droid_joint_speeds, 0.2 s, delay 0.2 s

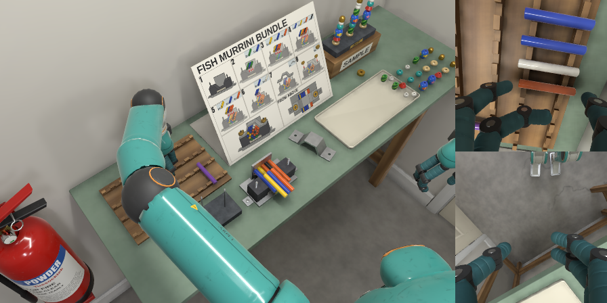R joints 87 64 -60 124 99 -95 -11, 362 -158 166, 0 0 -100, 0 100 0, 50, tips 0 -34 146, 12 33 147, -12 33 147. L joints 95 66 -111 55 -59 69 40, 555 468 47, -1 -1 -100, 77 64 -1, 64, tips 0 73 145, 12 -31 147, -12 15 123. Torso joints 480. Base. Camera -33 358 933, 57 -6 -82, -11 -99 0

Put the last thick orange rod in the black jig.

[0.00, 0.00, 0.00, 0.00, 0.00, 0.00, 0.00, 0.60, 0.000, 0.000, 0.000, 0.000, 0.000, 0.000, 0.000, 0.000, 0.000, -0.04, -0.02, 0.01, -0.03, 0.01, -0.02, -0.01, 0.50, 0.000, 0.000, 0.000, 0.000, 0.000, 0.000, 0.000, 0.000, 0.000, 0.000, 0.000, 0.000, 0.00]
